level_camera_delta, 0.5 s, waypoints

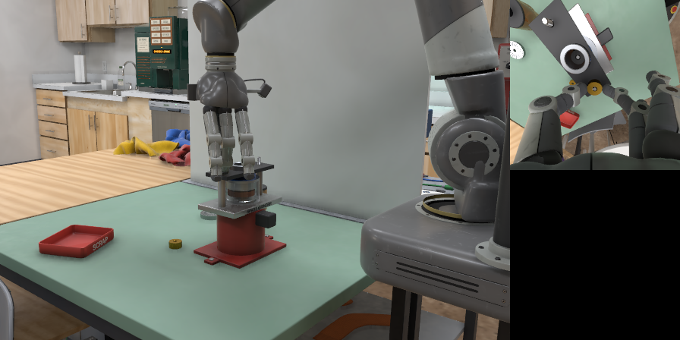R -64 207 1016, 1 100 0, 27 0 -96, 26, tips 0 -26 175, 30 96 176, 0 23 178, -30 95 176. Camera 415, 0 22 98, 100 -1 0

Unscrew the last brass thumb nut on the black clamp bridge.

R500495501500599500506t500498500i500522486m500504500r500522487
